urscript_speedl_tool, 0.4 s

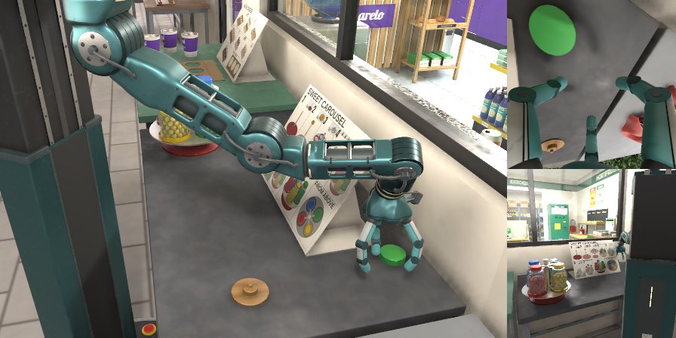R 277 642 765, 1 96 -27, 5 -27 -96, 85, tips 0 -51 153, 44 25 152, -44 26 152. Base. Camera 706, 0 49 87, 100 -1 0

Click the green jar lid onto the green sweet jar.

speedl(in_tool([-0.001, -0.028, -0.009, 0.16, -0.16, 0.68]), a=5)
rq_move(107)
set_thumb([0.000, 0.000, 0.000])
set_index([0.000, 0.000, 0.000])
set_middle([0.000, 0.000, 0.000])
set_base([0.000, 0.000, 0.000])
